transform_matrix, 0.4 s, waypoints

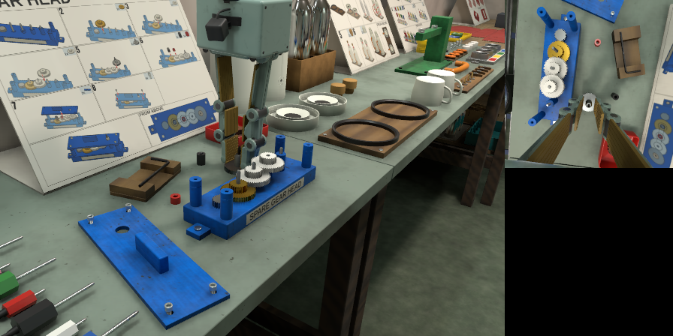R 896 221 35, 0 0 -100, 100 2 0, 28. Base. Camera 464 774 331, 53 -73 -42, -80 -60 4
matrix: -0.020 1.000 -0.002 0.896 1.000 0.020 0.003 0.221 0.003 -0.001 -1.000 0.035; gripper: 0.028
base: 0.000 0.000 0.000

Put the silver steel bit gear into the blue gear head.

matrix: -0.026 1.000 -0.001 0.896 1.000 0.026 0.003 0.221 0.003 -0.001 -1.000 0.035; gripper: 0.009
